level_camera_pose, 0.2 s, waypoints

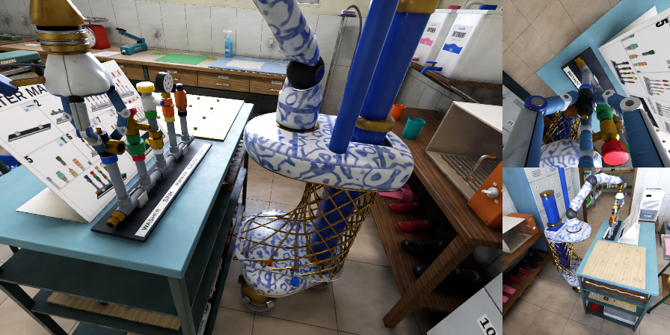R -266 222 382, 2 100 0, -26 0 97, 24, tips 0 -22 145, 16 9 145, -17 10 145. Base. Camera 1235, 3 58 82, 100 -6 0
R434556345502600500474500597024t500500500i500500500m500500500 B500500500

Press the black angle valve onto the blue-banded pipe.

R433556345502600500474500597021
